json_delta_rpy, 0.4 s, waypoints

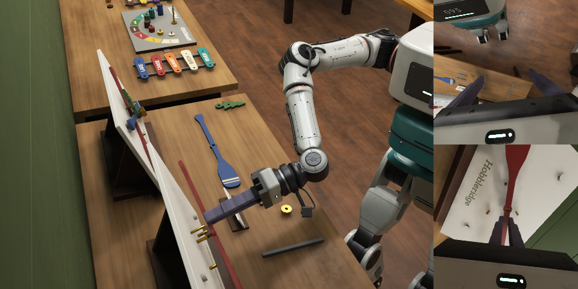R 757 -190 197, 85 -41 -34, 46 26 85, 15. L 350 130 434, 0 0 -100, 0 100 0, 128. Base. Camera 1249 396 997, -52 -59 -61, -74 68 -3

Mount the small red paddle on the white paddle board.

{"right": {"position": {"x": 8.4, "y": -3.8, "z": -3.3}, "rotation": {"roll": 0.6, "pitch": 0.5, "yaw": 0.3}, "grip": 0.00}, "left": {"position": {"x": -0.8, "y": 0.7, "z": 0.0}}}
